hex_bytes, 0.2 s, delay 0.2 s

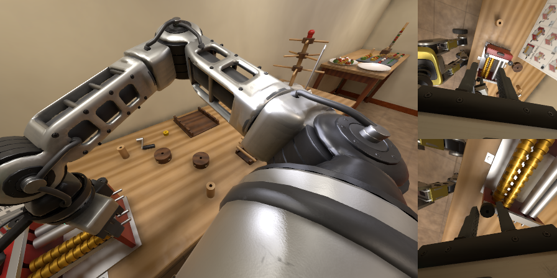R -212 338 94, 0 100 0, -96 0 27, 34. L -384 59 -59, 0 100 0, -67 0 74, 37. Base. Head -52 42. Camera 1326, 0 67 74, 100 0 0

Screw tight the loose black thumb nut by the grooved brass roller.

8087FF8028058022B6B16800800800800800800AA5800800800800800
